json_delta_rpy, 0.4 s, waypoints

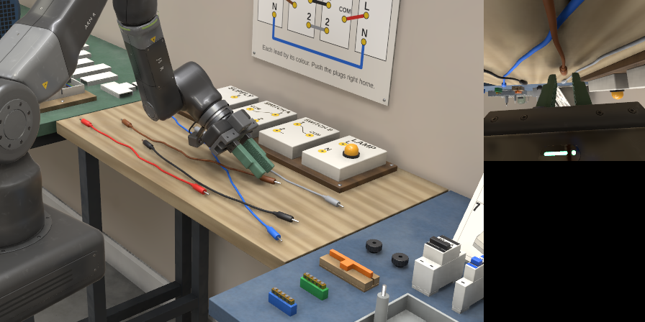R 586 -108 827, 9 -80 -59, 99 11 0, 23. Base. Camera -528 -939 1473, 71 57 -41, 63 -77 3

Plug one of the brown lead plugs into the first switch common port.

{"arm": {"position": {"x": 0.2, "y": -5.3, "z": -14.6}, "rotation": {"roll": 0.6, "pitch": 0.0, "yaw": -0.2}}, "base": {"forward": 0.8, "left": 0.2, "turn_left": 0.0}}
